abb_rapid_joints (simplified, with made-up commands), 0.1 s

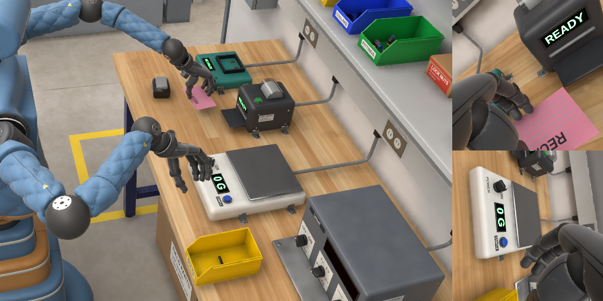R joints 127 73 -110 124 68 -67 9, 501 -364 209, 24 -45 -86, 82 57 -7, 45, tips 17 15 124, 26 76 125, 6 77 125, -15 77 121. L joints 101 23 -112 67 68 -54 66, 706 182 65, 0 1 -100, -99 -16 -1, 55, tips 17 -12 124, 27 -82 125, 6 -85 125, -15 -79 121. Torso joints 368. Camera 86 -1420 1346, 32 67 -67, 94 -33 12
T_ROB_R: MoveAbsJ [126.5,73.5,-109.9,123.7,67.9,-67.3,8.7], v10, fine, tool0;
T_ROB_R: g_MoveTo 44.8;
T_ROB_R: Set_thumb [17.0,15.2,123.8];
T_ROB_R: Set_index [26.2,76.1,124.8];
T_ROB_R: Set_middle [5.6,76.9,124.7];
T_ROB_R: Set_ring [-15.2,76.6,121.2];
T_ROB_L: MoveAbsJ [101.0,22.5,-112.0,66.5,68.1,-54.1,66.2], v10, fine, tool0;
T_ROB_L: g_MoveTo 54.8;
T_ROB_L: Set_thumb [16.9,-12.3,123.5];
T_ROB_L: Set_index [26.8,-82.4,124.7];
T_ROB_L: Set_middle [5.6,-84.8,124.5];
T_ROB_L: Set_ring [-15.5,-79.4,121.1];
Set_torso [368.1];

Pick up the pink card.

T_ROB_R: MoveAbsJ [125.1,70.8,-111.7,125.9,63.0,-65.0,-1.1], v150, fine, tool0;
T_ROB_R: g_MoveTo 37.8;
T_ROB_R: Set_thumb [17.0,17.2,123.8];
T_ROB_R: Set_index [26.2,72.1,124.8];
T_ROB_R: Set_middle [5.6,71.9,124.7];
T_ROB_R: Set_ring [-15.2,72.6,121.2];
T_ROB_L: MoveAbsJ [103.7,22.9,-111.8,68.1,71.7,-53.4,60.6], v200, fine, tool0;
T_ROB_L: g_MoveTo 40.4;
T_ROB_L: Set_thumb [17.8,-23.2,122.4];
T_ROB_L: Set_index [26.8,-76.6,124.4];
T_ROB_L: Set_middle [5.6,-79.3,124.1];
T_ROB_L: Set_ring [-15.8,-80.0,121.0];
